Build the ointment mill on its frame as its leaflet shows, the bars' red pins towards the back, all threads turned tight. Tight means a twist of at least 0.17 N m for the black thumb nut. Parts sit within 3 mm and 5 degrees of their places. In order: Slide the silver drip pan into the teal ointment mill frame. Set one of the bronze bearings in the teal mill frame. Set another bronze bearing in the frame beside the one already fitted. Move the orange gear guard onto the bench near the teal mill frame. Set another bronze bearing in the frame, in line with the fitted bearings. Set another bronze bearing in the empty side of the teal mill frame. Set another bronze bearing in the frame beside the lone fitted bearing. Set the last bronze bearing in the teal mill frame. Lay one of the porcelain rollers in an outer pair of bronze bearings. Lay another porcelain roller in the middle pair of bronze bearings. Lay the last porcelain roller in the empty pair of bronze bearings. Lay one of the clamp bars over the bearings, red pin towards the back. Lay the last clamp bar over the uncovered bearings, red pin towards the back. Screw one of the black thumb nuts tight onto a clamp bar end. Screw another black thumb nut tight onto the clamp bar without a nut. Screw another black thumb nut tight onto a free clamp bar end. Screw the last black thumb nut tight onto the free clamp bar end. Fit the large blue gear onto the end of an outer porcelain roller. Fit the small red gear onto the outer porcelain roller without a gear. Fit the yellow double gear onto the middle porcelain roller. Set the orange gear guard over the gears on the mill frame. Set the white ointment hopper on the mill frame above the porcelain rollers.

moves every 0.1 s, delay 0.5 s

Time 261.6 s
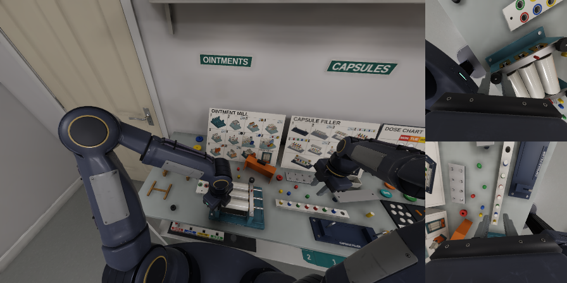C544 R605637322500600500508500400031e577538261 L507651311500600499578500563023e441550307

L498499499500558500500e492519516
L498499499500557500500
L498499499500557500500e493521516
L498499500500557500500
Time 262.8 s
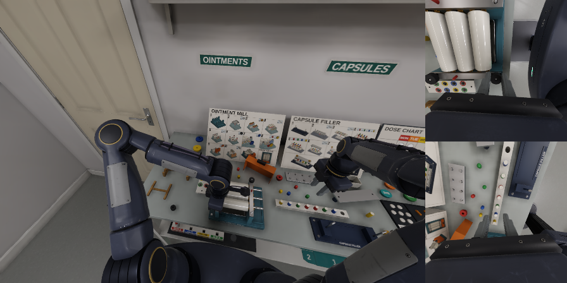C544 R605637322500600500508500400031e577538261 L507651311500600500452500412023e433576329

L499500501501558500500e502524510
L499500501500559500500
L499500501500557500500e502523508
L499500501500558499500
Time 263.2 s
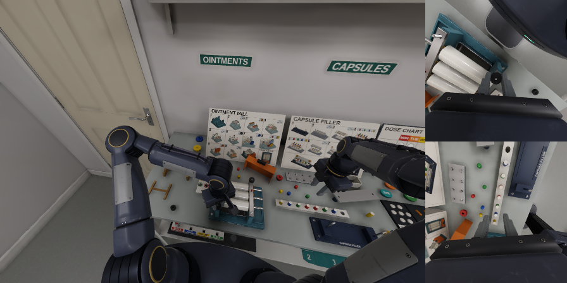C544 R605637322500600500508500400031e577538261 L507651311500600500402500482023e433586334

L499500500500559499500e501522506
L499500500500558500500
L499500500500555500510e504519505
L499500500500534500508
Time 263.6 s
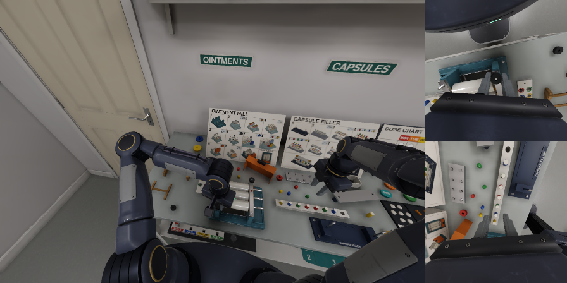C544 R605637322500600500508500400031e577538261 L507651311500600500416500555023e434593337

L499500500500512500500
hold
hold
L500499498
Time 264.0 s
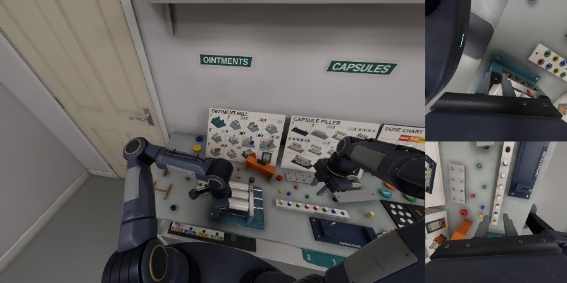C544 R605637322500600500508500400031e577538261 L507651311500600500498500600023e436604340

hold
hold
hold
hold
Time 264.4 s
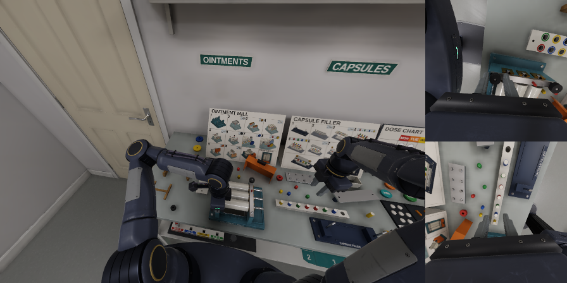C544 R605637322500600500508500400031e577538261 L507651311500600500509500600031e436605340

hold
L500500499500475500500
L500500499500451500500e495484496
L499499499501444500500e494484496
L499499499500441500500
L499499499500443500500e496481494
L500499499500442500500
L500500499500442500500e497478492
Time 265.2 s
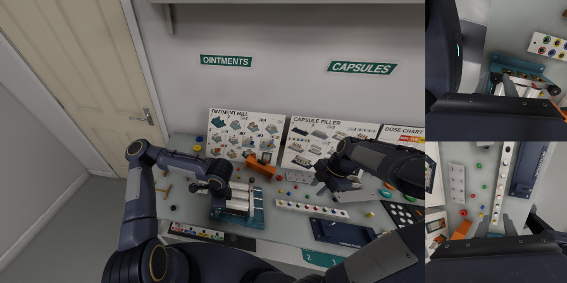C544 R605637322500600500508500400031e577538260 L507651311500600499493501600031e436603340

L499500499500443500500e498481492
L499499499500441500500
L500499499500442500500e499478490
L500499499500441500500e500479490
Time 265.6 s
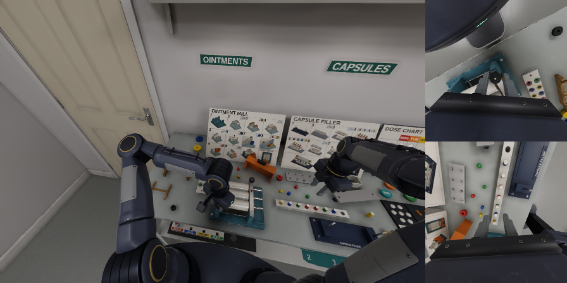C544 R605637322500600500508500400031e577538260 L507651311500600500420500560031e434595338

L500499499500442500500
L499499499500442500500e501478488
L499500499500442500500
L499500499500443500500e503480487
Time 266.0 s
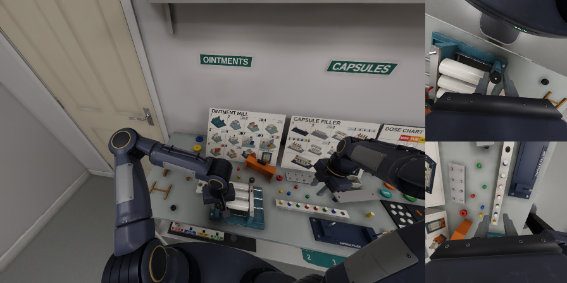C544 R605637322500600500508500400031e577538260 L507651311500600500403500476031e433585334

L500499499500441500500
L500499499500442500500e505480486
L499499499500443500500
L499499499500443500500e505482486
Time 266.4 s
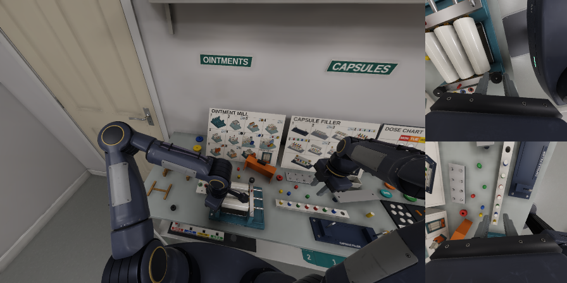C544 R605637322500600500508500400031e577538260 L507651311500600500467500406031e433573327

L500499499500441500500
L500500499500442500500e507483485
L499499499500443500500
L499499499500443500500e506485486
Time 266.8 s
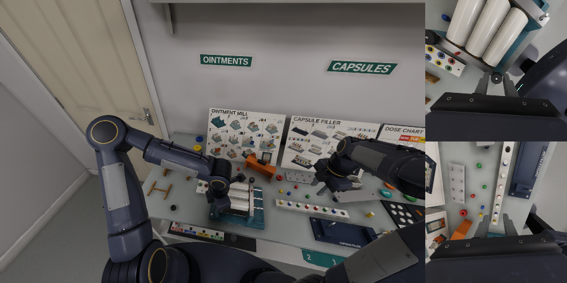C544 R605637322500600500508500400031e577538260 L507651311500600500542500409031e435566323

L500499499500442500500
L500500499500443500500e507488487
L500499499501442500500
L499499499501442500500
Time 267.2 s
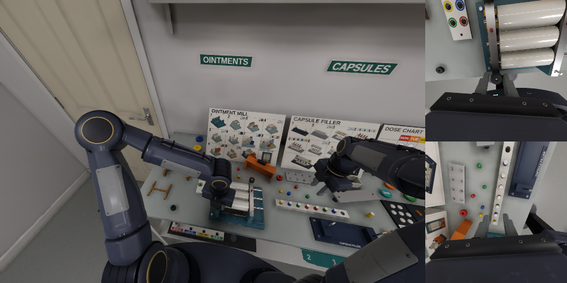C544 R605637322500600500508500400031e577538261 L507651311500600500597500475031e438557316

L499499499500446500469e506491489
L499500499500467499500
L499500500500488499500
hold
